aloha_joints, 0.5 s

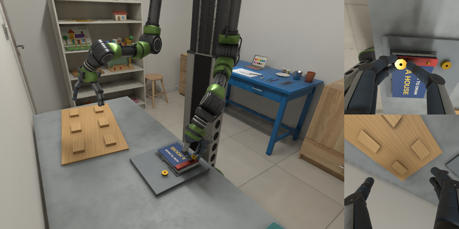R joints -13 8 90 -39 -78 -100, 579 -174 223, 19 5 -98, -47 88 -5, 122, tips 0 -70 146, 12 69 147, -12 69 147. L joints 24 -14 88 34 -46 124, 391 308 67, -1 0 -100, 97 -26 -1, 17, tips 0 18 145, 12 -17 146, -12 -16 146. Torso joints 834. Base. Camera 957 701 611, -65 -60 -46, -69 73 2
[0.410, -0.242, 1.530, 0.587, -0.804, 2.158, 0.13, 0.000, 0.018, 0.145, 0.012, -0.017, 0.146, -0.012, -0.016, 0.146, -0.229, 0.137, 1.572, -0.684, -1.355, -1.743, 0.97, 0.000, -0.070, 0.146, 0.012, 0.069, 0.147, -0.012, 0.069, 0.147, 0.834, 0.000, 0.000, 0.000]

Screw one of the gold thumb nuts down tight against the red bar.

[0.472, -0.035, 1.332, 0.622, -1.625, 1.056, 0.01, 0.000, 0.010, 0.142, 0.012, -0.011, 0.144, -0.012, -0.010, 0.145, -0.229, 0.137, 1.572, -0.684, -1.355, -1.743, 0.97, 0.000, -0.069, 0.146, 0.012, 0.068, 0.147, -0.012, 0.069, 0.147, 0.834, 0.000, 0.000, 0.000]
